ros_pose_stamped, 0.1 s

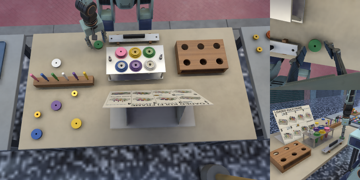R 293 -157 36, 0 0 -100, 45 -89 0, 69. Base. Camera 907 18 1022, -32 2 -95, 4 100 1
pose: {position: {x: 0.2931, y: -0.1568, z: 0.0357}, orientation: {x: -0.973, y: -0.232, z: 0.000, w: 0.002}}
gripper: {position: 0.0687}
base: {forward: 0.0000, left: 0.0000, turn_left: 0.000}

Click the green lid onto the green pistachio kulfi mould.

pose: {position: {x: 0.2931, y: -0.1568, z: 0.0267}, orientation: {x: -0.973, y: -0.232, z: -0.001, w: 0.002}}
base: {forward: -0.0001, left: 0.0000, turn_left: 0.000}
